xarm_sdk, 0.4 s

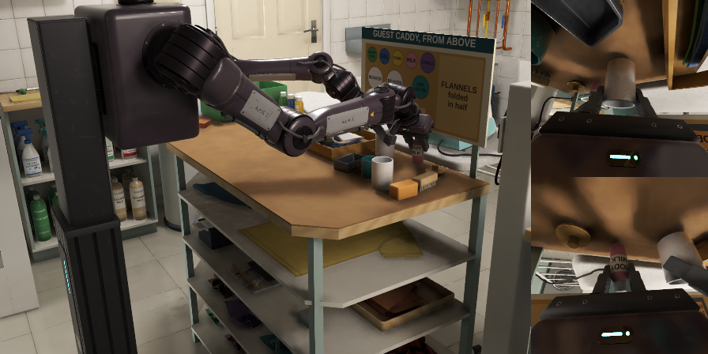R 789 -65 62, 60 23 -77, -37 93 0, 30. L 751 24 69, 55 -33 -77, 51 86 0, 54. Base. Camera -292 -1171 528, 45 83 -34, 87 -49 -4
right.set_servo_cartesian([789.4, -65.2, 62.2, -179.9, 39.8, -158.3])
right.set_gripper_position(231)
left.set_servo_cartesian([750.5, 24.3, 69.5, -179.7, 40.0, 149.6])
left.set_gripper_position(415)
base.move(0.0, 0.0, 0.0)

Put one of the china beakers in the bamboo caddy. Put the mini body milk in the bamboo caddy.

right.set_servo_cartesian([782.4, -66.0, 93.5, -179.9, 39.8, -158.3])
right.set_gripper_position(211)
left.set_servo_cartesian([744.7, 30.8, 104.8, -179.8, 40.0, 149.6])
left.set_gripper_position(392)
base.move(0.1, 0.2, 0.0)
